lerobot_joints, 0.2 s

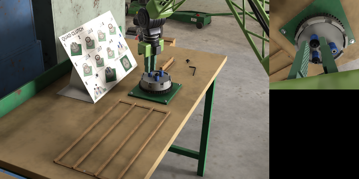R joints -1 44 88 0 48 -13, 944 20 89, 0 0 -100, 24 -97 0, 24. Torso joints 578. Base. Camera -248 809 765, 76 -45 -47, -51 -86 1
{"j1.pos": -1.2, "j2.pos": 43.8, "j3.pos": 88.3, "j4.pos": 0.1, "j5.pos": 47.9, "j6.pos": -12.7, "grip.pos": 23, "t1.pos": 577.6, "forward.pos": 0.0, "left.pos": 0.0, "turn_left.pos": 0.0}

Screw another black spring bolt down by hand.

{"j1.pos": -1.2, "j2.pos": 43.8, "j3.pos": 88.3, "j4.pos": 0.1, "j5.pos": 47.9, "j6.pos": -12.7, "grip.pos": 26, "t1.pos": 577.6, "forward.pos": 0.0, "left.pos": 0.1, "turn_left.pos": 0.0}
